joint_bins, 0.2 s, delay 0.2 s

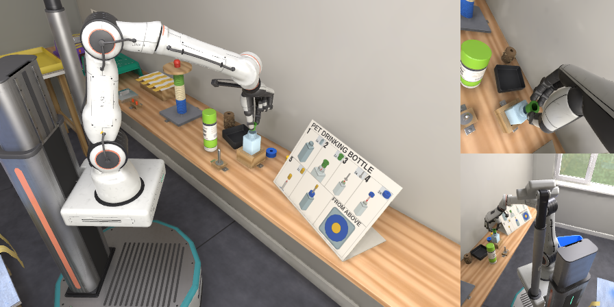R joints -16 4 110 21 57 -96, 533 242 186, 9 -7 -99, 26 97 -4, 25, tips 21 44 176, 33 91 178, 9 89 178, -14 60 82, -31 59 74. Torso joints 361. Base. Camera 467 -821 838, -2 80 -60, 100 2 0

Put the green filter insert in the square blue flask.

127 132 125 126 130 129 19 128 128 128 128 128 128 128 128 128 128 128 128 128 128 128 128 128 128 128
